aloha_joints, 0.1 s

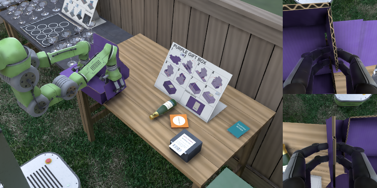R joints -7 5 63 36 42 -133 -40, 561 -171 874, -1 -12 -99, -7 99 -12, 0, tips 18 -9 130, 18 5 130, -18 5 130, -18 -9 130. L joints -13 1 64 27 32 -114 -41, 541 113 796, -1 11 -99, 3 99 11, 0, tips 19 9 146, 18 -4 143, -18 -6 141, -18 9 142. Torso joints 698. Base. Camera -180 -1188 2033, 49 53 -69, 73 -68 0
[-0.233, 0.012, 1.112, 0.466, 0.553, -1.985, -0.722, 0.00, 0.019, 0.009, 0.146, 0.018, -0.004, 0.143, -0.018, -0.006, 0.141, -0.018, 0.009, 0.142, -0.120, 0.080, 1.101, 0.633, 0.733, -2.328, -0.697, 0.00, 0.018, -0.009, 0.130, 0.018, 0.005, 0.130, -0.018, 0.005, 0.130, -0.018, -0.009, 0.130, 0.698, 0.000, 0.000, 0.000]

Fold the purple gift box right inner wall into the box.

[-0.230, 0.003, 1.093, 0.473, 0.547, -1.954, -0.739, 0.00, 0.018, -0.005, 0.140, 0.018, 0.008, 0.137, -0.018, 0.004, 0.137, -0.018, -0.004, 0.137, -0.147, 0.094, 1.098, 0.619, 0.718, -2.332, -0.672, 0.00, 0.018, 0.001, 0.124, 0.017, -0.012, 0.116, -0.019, -0.012, 0.116, -0.020, 0.011, 0.119, 0.697, 0.000, 0.000, 0.000]
